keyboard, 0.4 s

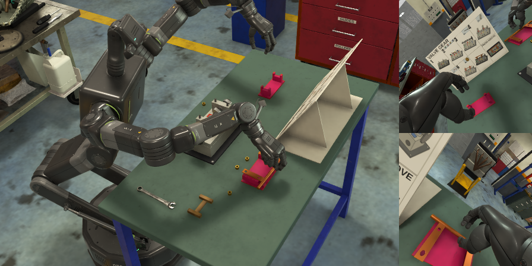R 161 1211 1178, 0 100 0, 84 0 -54, 26, tips 15 26 124, 23 67 126, 6 68 125, -10 40 66, -21 39 60. L 165 1057 1664, 0 100 0, -82 0 58, 46, tips 14 -16 125, 24 -76 125, 6 -77 125, -10 -40 66, -21 -39 59. Camera 2119, -5 67 74, 100 7 0

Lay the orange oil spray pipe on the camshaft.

R> f3 s1
